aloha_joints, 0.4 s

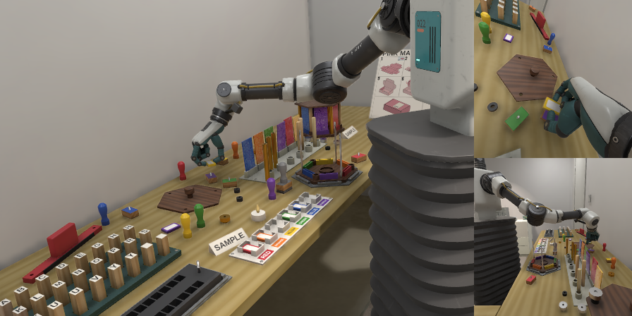R joints 19 52 65 75 -64 -34, 464 -560 59, -2 13 -99, 98 19 0, 11, tips 17 27 106, 18 64 108, 6 43 67, -10 41 60, -21 41 54. Torso joints 385. Base. Camera 587 849 546, -14 -94 -32, -98 18 -10
[0.334, 0.904, 1.128, 1.304, -1.111, -0.593, 0.12, 0.017, 0.027, 0.106, 0.018, 0.064, 0.108, 0.006, 0.043, 0.067, -0.010, 0.041, 0.060, -0.021, 0.041, 0.054, 0.385, 0.000, 0.000, 0.000]

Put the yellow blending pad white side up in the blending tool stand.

[0.349, 0.906, 1.084, 1.325, -1.114, -0.631, 0.09, 0.018, 0.029, 0.105, 0.019, 0.060, 0.107, 0.006, 0.044, 0.066, -0.011, 0.042, 0.059, -0.021, 0.041, 0.053, 0.385, 0.017, 0.033, -0.002]
